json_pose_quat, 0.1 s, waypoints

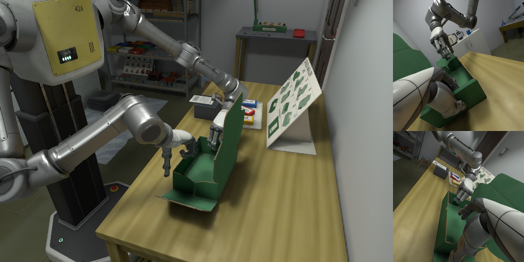R 542 -73 880, 2 7 -100, 28 96 7, 100, tips 9 -9 133, 24 111 135, 8 104 135, -11 44 71. L 571 143 806, -7 -23 -97, -4 97 -23, 4, tips 16 -37 135, 24 -58 133, 6 -57 132, -11 -46 57. Base. Camera 875 -633 1403, -37 76 -54, 90 44 0
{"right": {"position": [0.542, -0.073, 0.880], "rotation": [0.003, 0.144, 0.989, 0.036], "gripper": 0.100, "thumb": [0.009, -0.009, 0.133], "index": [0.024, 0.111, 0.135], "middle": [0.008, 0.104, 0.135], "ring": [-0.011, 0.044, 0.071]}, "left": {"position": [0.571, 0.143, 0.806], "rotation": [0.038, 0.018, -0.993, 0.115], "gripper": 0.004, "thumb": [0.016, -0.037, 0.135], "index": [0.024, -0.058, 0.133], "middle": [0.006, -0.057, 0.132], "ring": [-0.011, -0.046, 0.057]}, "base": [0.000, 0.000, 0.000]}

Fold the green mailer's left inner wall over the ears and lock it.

{"right": {"position": [0.544, -0.073, 0.880], "rotation": [0.002, 0.143, 0.989, 0.040], "thumb": [0.009, -0.006, 0.134], "index": [0.025, 0.110, 0.136], "middle": [0.006, 0.104, 0.136]}, "left": {"position": [0.566, 0.144, 0.784], "rotation": [0.081, 0.029, -0.990, 0.115], "gripper": 0.001, "thumb": [0.021, -0.077, 0.115], "index": [0.023, -0.047, 0.128], "middle": [0.006, -0.047, 0.126], "ring": [-0.011, -0.046, 0.061]}, "base": [0.000, 0.000, -0.001]}
